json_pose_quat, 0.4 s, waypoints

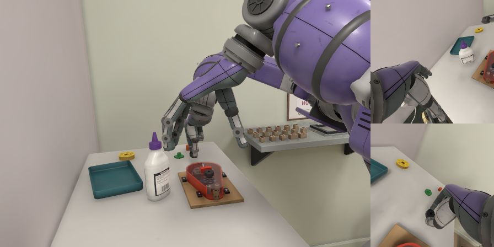R 484 -194 951, 0 1 -100, 22 -97 -1, 11, tips 15 28 124, 15 64 125, 7 45 63, -10 43 56. L 464 223 1109, 0 0 -100, -98 20 0, 96, tips 15 12 123, 21 -106 124, 4 -106 125, -13 -107 122. Base. Camera 491 721 1261, 1 -97 -23, -100 0 -5
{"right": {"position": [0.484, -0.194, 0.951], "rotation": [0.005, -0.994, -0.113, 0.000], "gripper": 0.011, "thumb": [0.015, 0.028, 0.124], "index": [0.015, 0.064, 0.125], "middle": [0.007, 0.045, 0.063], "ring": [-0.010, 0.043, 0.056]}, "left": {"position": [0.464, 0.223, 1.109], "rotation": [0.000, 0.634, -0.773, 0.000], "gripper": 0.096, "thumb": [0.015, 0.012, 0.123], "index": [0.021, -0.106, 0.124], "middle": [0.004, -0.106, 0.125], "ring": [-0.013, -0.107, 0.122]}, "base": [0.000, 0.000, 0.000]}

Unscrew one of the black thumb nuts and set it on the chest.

{"right": {"position": [0.490, -0.226, 0.921], "rotation": [-0.001, -1.000, -0.030, -0.003], "gripper": 0.000, "thumb": [0.016, 0.042, 0.121], "index": [0.017, 0.051, 0.121]}, "base": [0.000, 0.001, 0.000]}
